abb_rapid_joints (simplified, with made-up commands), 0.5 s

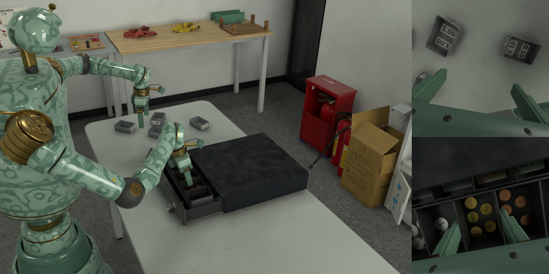R joints 54 7 -56 84 73 -119 86, 526 -26 833, 21 3 -98, 16 -99 0, 62. L joints 58 69 -58 115 112 -111 61, 417 353 900, -1 0 -100, -29 -96 0, 110. Torso joints 309. Base. Camera 308 -1192 1713, 21 83 -51, 97 -25 0
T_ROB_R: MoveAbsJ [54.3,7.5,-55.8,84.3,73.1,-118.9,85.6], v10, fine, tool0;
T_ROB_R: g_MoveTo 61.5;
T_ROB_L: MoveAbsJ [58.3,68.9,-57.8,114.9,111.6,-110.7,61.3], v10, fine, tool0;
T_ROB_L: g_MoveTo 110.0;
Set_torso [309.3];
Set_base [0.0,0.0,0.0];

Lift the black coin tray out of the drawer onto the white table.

T_ROB_R: MoveAbsJ [55.4,18.6,-50.1,95.5,86.0,-128.4,88.3], v200, fine, tool0;
T_ROB_R: g_MoveTo 51.6;
Set_base [0.2,0.1,0.0];
